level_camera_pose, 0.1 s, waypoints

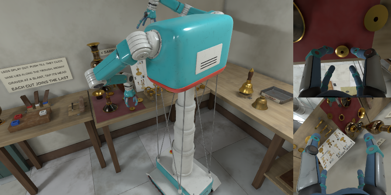R -13 191 1242, -32 94 15, -35 -26 90, 126, tips 0 -73 123, 72 0 123, 0 72 123, -72 0 123. L -175 676 1016, 0 100 0, 46 0 89, 59, tips 0 37 123, 36 0 123, 0 -36 123, -36 0 123. Base. Camera 735, -5 53 85, 100 9 0
R497548560468594515465474590126t500500500i500500500m500500500r500500500 L456669504500600500546500589059t500500500i500500500m500500500r500500500 B500500500

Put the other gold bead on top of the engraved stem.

R497548560468594514465475590126 L456673504501600501545499589059
